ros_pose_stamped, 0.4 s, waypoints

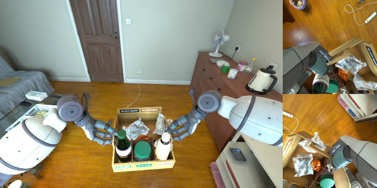R 574 -65 1003, -21 85 -48, 9 -47 -88, 4, tips 20 52 151, 29 75 154, 5 78 154. L 518 197 1007, 19 -86 -47, 11 -46 88, 6, tips 21 -49 152, 31 -74 153, 5 -76 153. Base. Head 8 36. Camera 146 12 1541, 80 11 -59, 14 -99 0
right_pose: {position: {x: 0.5735, y: -0.0645, z: 1.0032}, orientation: {x: -0.854, y: -0.092, z: 0.067, w: 0.508}}
right_gripper: {position: 0.0037}
right_thumb: {thumb_x: 0.0203, thumb_y: 0.0525, thumb_z: 0.1511}
right_index: {index_x: 0.0293, index_y: 0.0751, index_z: 0.1539}
right_middle: {middle_x: 0.0052, middle_y: 0.0780, middle_z: 0.1539}
left_pose: {position: {x: 0.5184, y: 0.1971, z: 1.0066}, orientation: {x: 0.852, y: 0.095, z: 0.054, w: 0.511}}
left_gripper: {position: 0.0057}
left_thumb: {thumb_x: 0.0213, thumb_y: -0.0489, thumb_z: 0.1521}
left_index: {index_x: 0.0313, index_y: -0.0737, index_z: 0.1534}
left_middle: {middle_x: 0.0052, middle_y: -0.0762, middle_z: 0.1534}
base: {forward: 0.0000, left: 0.0000, turn_left: 0.000}
head: {pan: 0.141, tilt: 0.627}

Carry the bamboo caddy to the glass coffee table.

right_pose: {position: {x: 0.5748, y: -0.0692, z: 1.0092}, orientation: {x: -0.853, y: -0.088, z: 0.068, w: 0.510}}
right_gripper: {position: 0.0000}
right_thumb: {thumb_x: 0.0269, thumb_y: 0.0784, thumb_z: 0.1391}
right_index: {index_x: 0.0290, index_y: 0.0545, index_z: 0.1453}
right_middle: {middle_x: 0.0055, middle_y: 0.0649, middle_z: 0.1488}
left_pose: {position: {x: 0.5173, y: 0.2004, z: 1.0121}, orientation: {x: 0.851, y: 0.096, z: 0.057, w: 0.514}}
left_gripper: {position: 0.0003}
left_thumb: {thumb_x: 0.0271, thumb_y: -0.0728, thumb_z: 0.1429}
left_index: {index_x: 0.0296, index_y: -0.0539, index_z: 0.1445}
left_middle: {middle_x: 0.0053, middle_y: -0.0641, middle_z: 0.1484}
base: {forward: 0.0025, left: 0.0012, turn_left: 0.020}
